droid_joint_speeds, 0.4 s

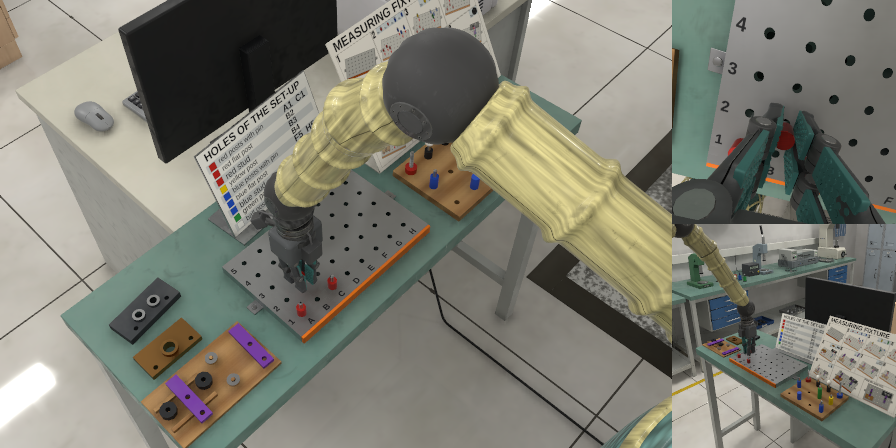R joints 121 -15 1 91 14 -30 -4, 790 -66 62, 0 0 -100, 10 -99 0, 13. Torso joints 767. Camera 136 356 1212, 48 -38 -79, -64 -77 -3

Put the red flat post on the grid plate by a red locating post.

[-0.06, -0.01, -0.01, -0.02, 0.00, 0.05, 0.01, 1.00, 0.000]
